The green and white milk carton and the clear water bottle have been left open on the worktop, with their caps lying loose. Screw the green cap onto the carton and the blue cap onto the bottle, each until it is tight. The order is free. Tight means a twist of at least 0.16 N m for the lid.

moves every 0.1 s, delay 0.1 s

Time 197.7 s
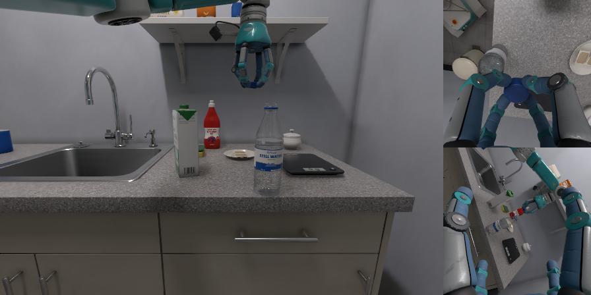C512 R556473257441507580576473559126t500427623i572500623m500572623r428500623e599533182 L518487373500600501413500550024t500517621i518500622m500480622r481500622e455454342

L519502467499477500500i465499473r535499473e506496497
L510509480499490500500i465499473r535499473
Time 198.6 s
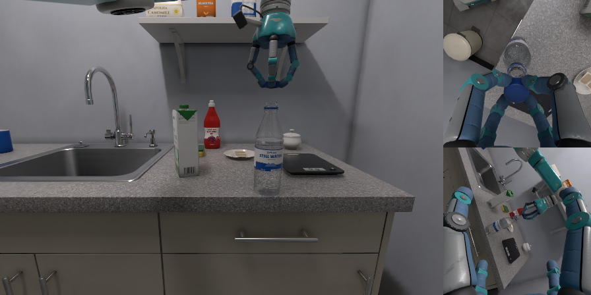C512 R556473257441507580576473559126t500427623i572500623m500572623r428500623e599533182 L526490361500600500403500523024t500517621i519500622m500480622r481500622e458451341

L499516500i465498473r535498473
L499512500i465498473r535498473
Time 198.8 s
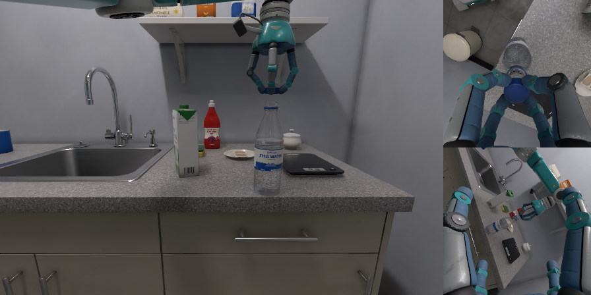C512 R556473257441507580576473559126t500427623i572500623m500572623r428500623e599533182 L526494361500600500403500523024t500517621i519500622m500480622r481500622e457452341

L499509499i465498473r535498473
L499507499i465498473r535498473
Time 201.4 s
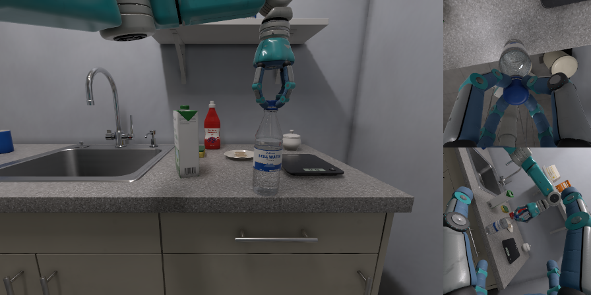C512 R556473257441507580576473559126t500427623i572500623m500572623r428500623e599533183 L527500361502600501586498551024t500517621i518500620m500480621r481500621e457461344

L501520500499547502500
L501520500500547502500
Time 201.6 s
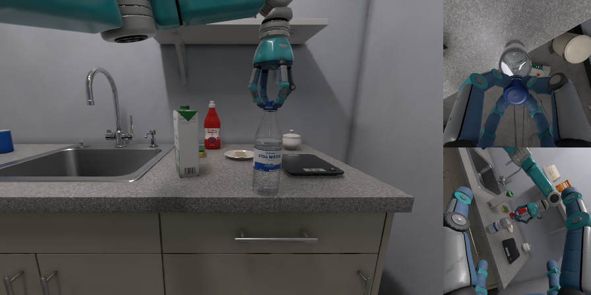C512 R556473257441507580576473559126t500427623i572500623m500572623r428500623e599533183 L527500361501600501598498518024t500516621i519500620m500479621r481500620e457461344

L500520500500548502500
L500520500499548502500
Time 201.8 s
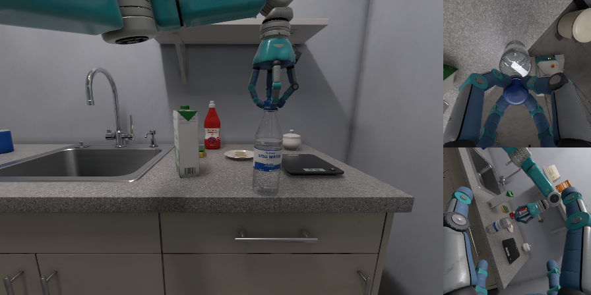C512 R556473257441507580576473559126t500427623i572500623m500572623r428500623e599533183 L527500361501600501599499484024t500516621i519500620m500479621r481500620e458462345

L500521500499547502500
L500521500499547501500
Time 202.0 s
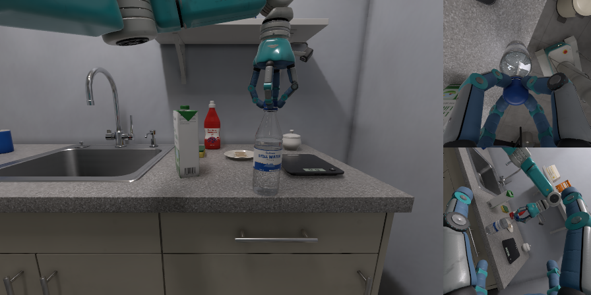C512 R556473257441507580576473559126t500427623i572500623m500572623r428500623e599533183 L527500361501600501587500451024t500516621i518500620m500479621r481500620e458462345

L500521500499547501500
L500520501499545502500
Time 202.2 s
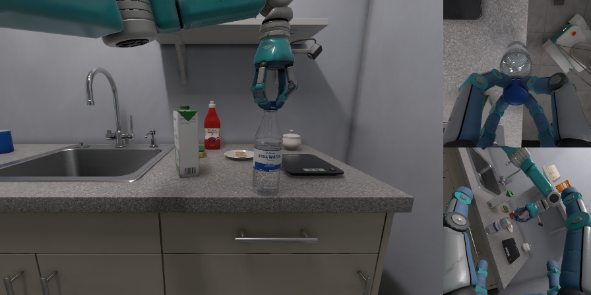C512 R556473257441507580576473559126t500427623i572500623m500572623r428500623e599533183 L527500361502600501565500424024t500516620i518500620m500479621r481500620e458463345

L500520501499530502500
hold
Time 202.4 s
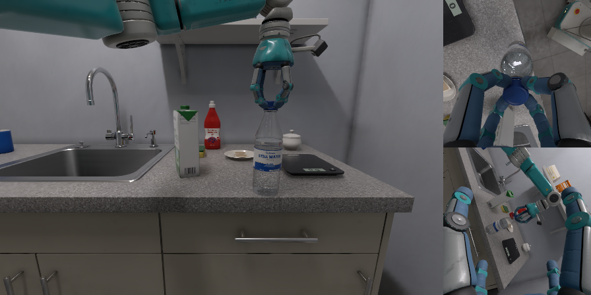C512 R556473257441507580576473559126t500427623i572500623m500572623r428500623e599533183 L527500361501600501540501408024t500516620i518500620m500479621r481500620e458463345

hold
L500520500498501502500
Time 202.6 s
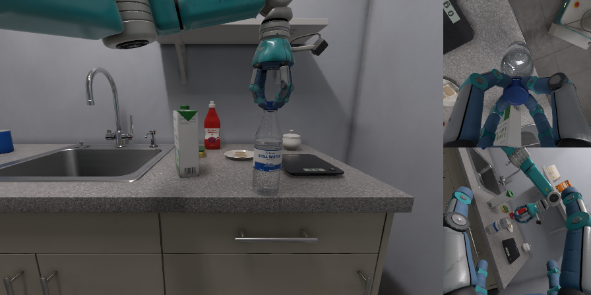C512 R556473257441507580576473559126t500427623i572500623m500572623r428500623e599533183 L527500361502600501536501407024t500516620i518500620m500479621r481500620e457464345

hold
hold
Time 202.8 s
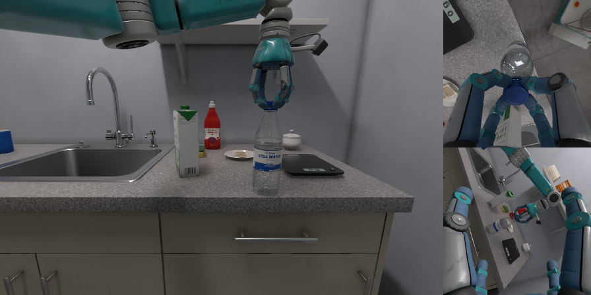C512 R556473257441507580576473559126t500427623i572500623m500572623r428500623e599533183 L527500361501600501536501407024t500516620i518500620m500479621r481500620e457464345

L501523501499507501500
L500525501499516502500
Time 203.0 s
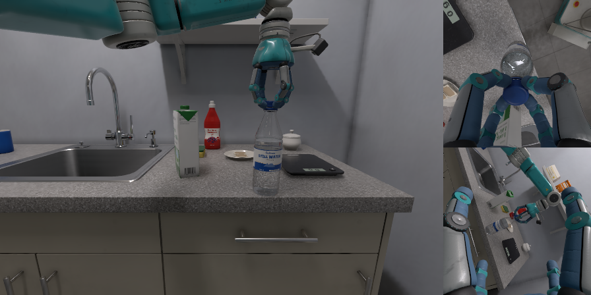C512 R556473257441507580576473559126t500427623i572500623m500572623r428500623e599533183 L527500361502600501535501406024t500516620i518500620m500479621r481500620e457464345

L500525501498522502500
L500525501498526502500
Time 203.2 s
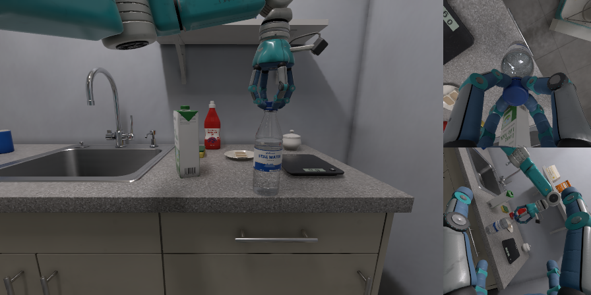C512 R556473257441507580576473559126t500427623i572500623m500572623r428500623e599533183 L527501361502600502521501402024t500516620i518500620m500479621r481500620e457464345

L500525501499528502500
L500525501499529503500
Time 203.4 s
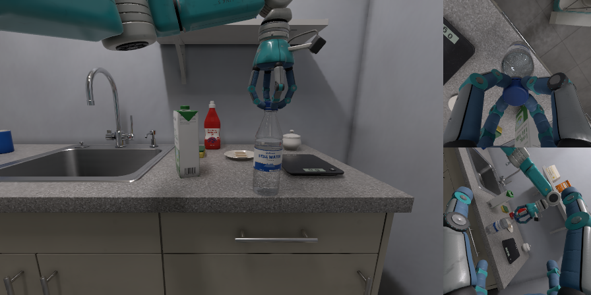C512 R556473257441507580576473559126t500427623i572500623m500572623r428500623e599533183 L527501361502600502502502400024t500516620i518500620m500479621r481500620e457464345

L500525501498529503500
L500524500498529503500
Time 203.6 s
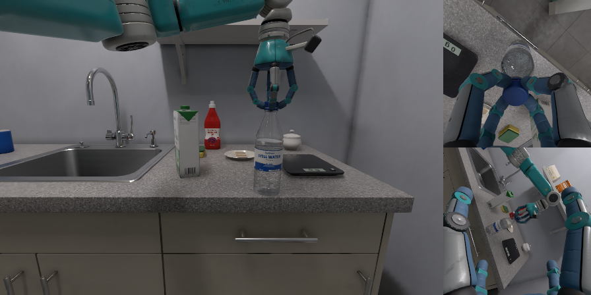C512 R556473257441507580576473559126t500427623i572500623m500572623r428500623e599533183 L527501361502600502482502402024t500516620i518500620m500479621r481500620e457464345

L499524500498523503500
L498524501499515503500
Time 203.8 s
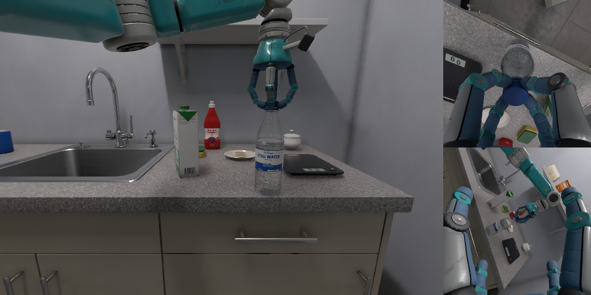C512 R556473257441507580576473559126t500427623i572500623m500572623r428500623e599533183 L527501361502600501463502407024t500516620i518500620m500479621r482500620e457465345

L498524501499511503500
L497524502498510503500
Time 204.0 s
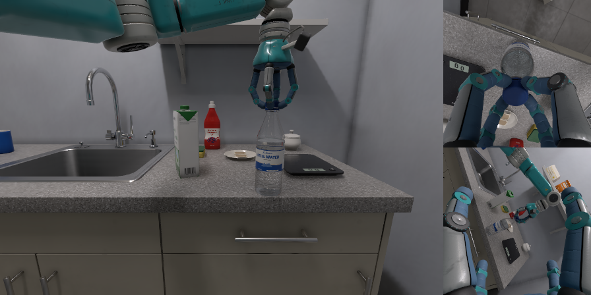C512 R556473257441507580576473559126t500427623i572500623m500572623r428500623e599533183 L527501361502600502455503411024t500516620i518500620m500479621r482500620e457465345

L497524502498511503500
L498524502498511503500
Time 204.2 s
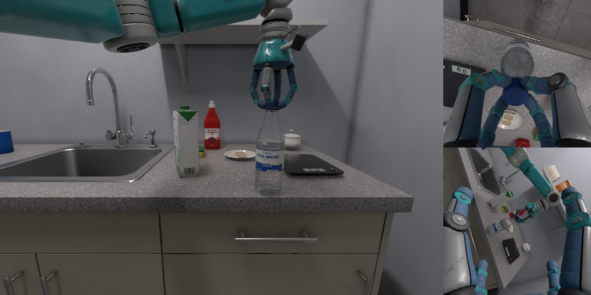C512 R556473257441507580576473559126t500427623i572500623m500572623r428500623e599533183 L527501361502600501449502414024t500516620i518500620m500479621r482500620e457465345

L500501503500500500500
hold
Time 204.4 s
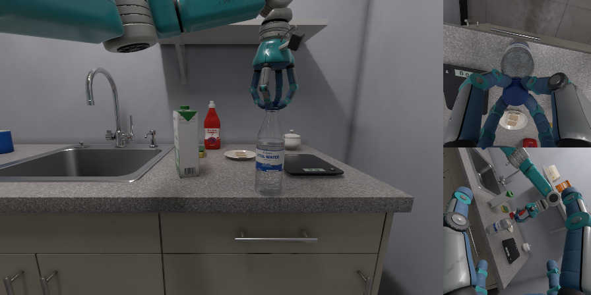C512 R556473257441507580576473559126t500427623i572500623m500572623r428500623e599533183 L527500361502600501444502417024t500516620i518500620m500479621r481500620e457465345

hold
hold
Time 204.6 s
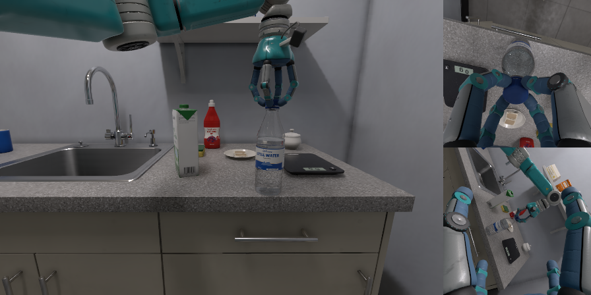C513 R556473257441507580576473559126t500427623i572500623m500572623r428500623e599532182 L527500361503600502447503415024t500516620i518500621m500479621r481500620e457464344

hold
L500503501t500478486i468500477m500535476r532500478
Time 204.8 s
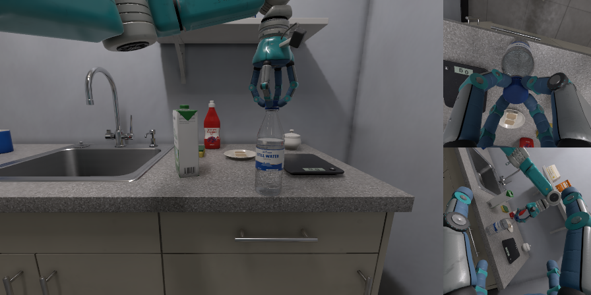C512 R556472257441507580576473559126t500427623i572500623m500572623r428500623e599533183 L527500361503600502447503415024t500516620i518500621m500479621r481500620e457464345

Lt500490495i483500492m500518492r516500492
L500502500t500501500i500500501m500500501r500500501
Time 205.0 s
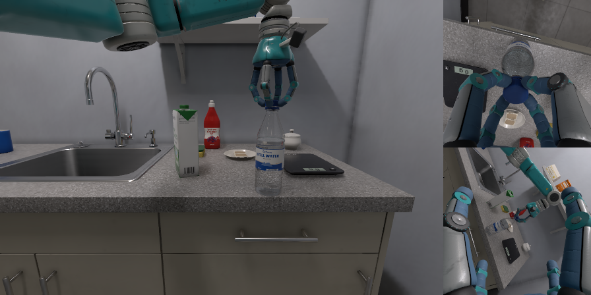C512 R556473257441507580576473559126t500427623i572500623m500572623r428500623e599532182 L527500361503600502447503415024t500516620i519500621m500479621r481500620e457464345

Lt500502500i501500500m500499500r499500500
L499501500t500502500i502500500m500497500r498500500
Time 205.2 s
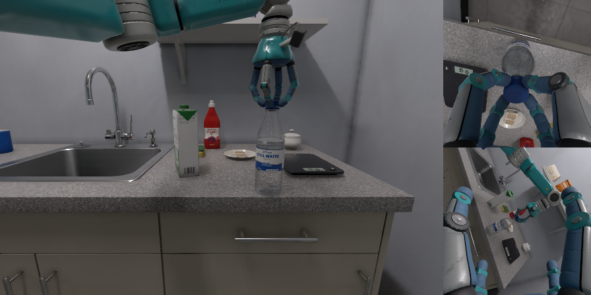C512 R556473257441507580576473559126t500427623i572500623m500572623r428500623e599533182 L527500361503600502447503415027t500518621i520500622m500478622r480500621e457464345

Lt500503500i503500500m500496500r497500500
L499499500t500511501i511500501m500489501r489500501
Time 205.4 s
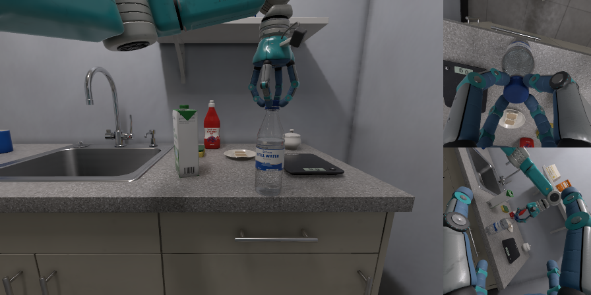C512 R556473257441507580576473559126t500427623i572500623m500572623r428500623e599533182 L527500361502600502447503415030t500520621i521500622m500477622r479500621e457464344

L500495500t500514502i514500501r487500502
L500486499i511500501r490500502
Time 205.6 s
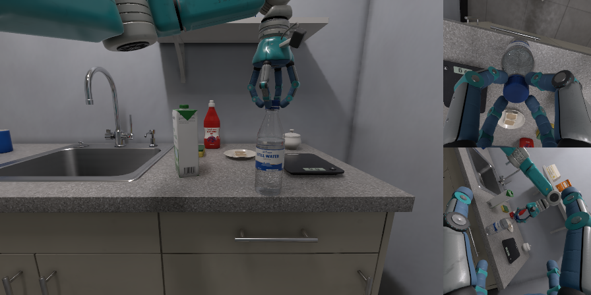C512 R556473257441507580576473559126t500427623i572500623m500572623r428500623e599533182 L527500361502600501447502415040t500525622i526500622m500472623r474500622e457464344

L499477498501500499500
L495468495505499496500i502500500r498500500
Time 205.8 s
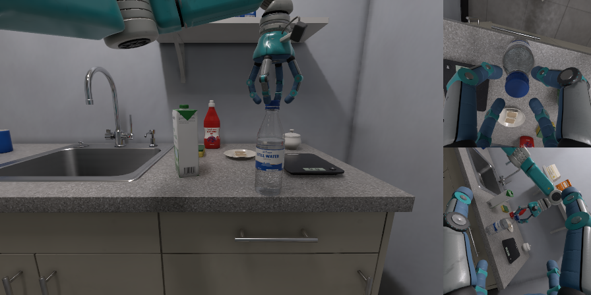C512 R556473257441507580576473559126t500427623i572500623m500572623r428500623e599532182 L527497361502600502447503415052t500533623i533500623m500467623r467500623e457463344

L491462491510499491500m500499500
L485466485513500488500
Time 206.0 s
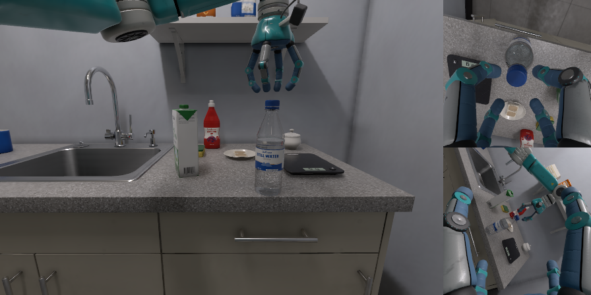C513 R556473257441507580576473559126t500427623i572500623m500572623r428500623e599532182 L526489360507600507448509415054t500534623i534500623m500466623r466500623e456460344

L481474479514500487500
L479483477513500488500
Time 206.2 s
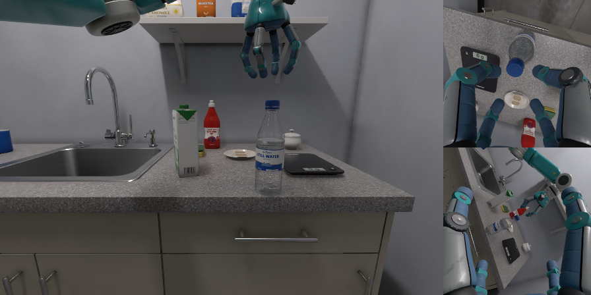C512 R556473257441507580576473559126t500427623i572500623m500572623r428500623e599533182 L523483356516597517449523417054t500534623i534500623m500466623r466500623e449457344

L480489478511500490500
L483494481507500494500
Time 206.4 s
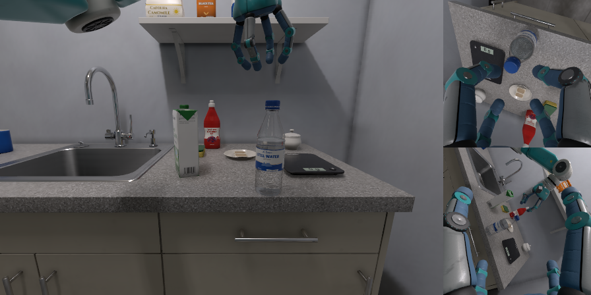C512 R556473257441507580576473559126t500427623i572500623m500572623r428500623e599533182 L519479352525593526452535420054t500534623i535500623m500466623r466500623e440456343

L487497485503500497500
L493498492
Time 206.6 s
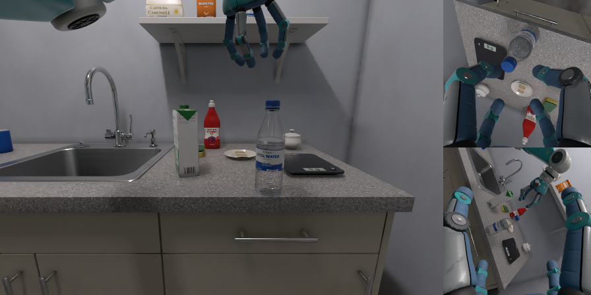C512 R556473257441507580576473559126t500427623i572500623m500572623r428500623e599533182 L515478348528591531454541421054t500534623i535500623m500466623r466500623e434455343

L497499497
hold
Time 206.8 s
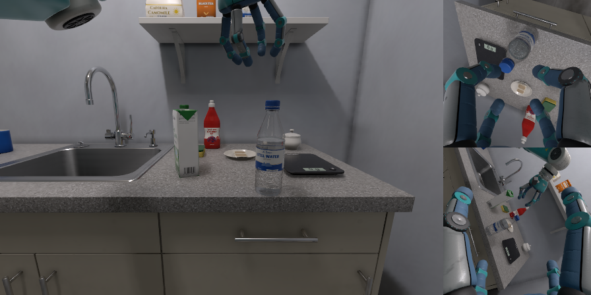C512 R556473257441507580576473559126t500427623i572500623m500572623r428500623e599533182 L514478347529591531454541421054t500534623i535500623m500466623r466500623e432455342

hold
hold
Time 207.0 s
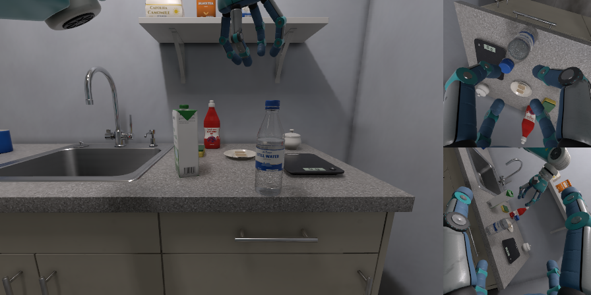C512 R556473257441507580576473559126t500427623i572500623m500572623r428500623e599533182 L514478347529591531454541421054t500534623i535500623m500466623r466500623e432455342

hold
hold
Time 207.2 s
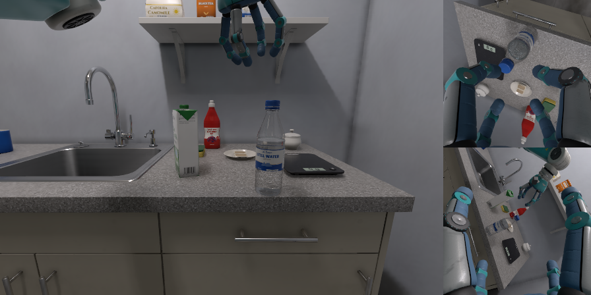C512 R556473257441507580576473559126t500427623i572500623m500572623r428500623e599533182 L514478347528591531454541421054t500534623i535500623m500466623r466500623e432455342

hold
hold
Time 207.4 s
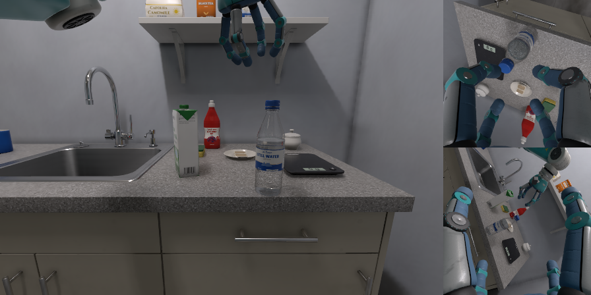C512 R556473257441507580576473559126t500427623i572500623m500572623r428500623e599533182 L514478347528591531454541421054t500534623i535500623m500466623r466500623e432455342

done
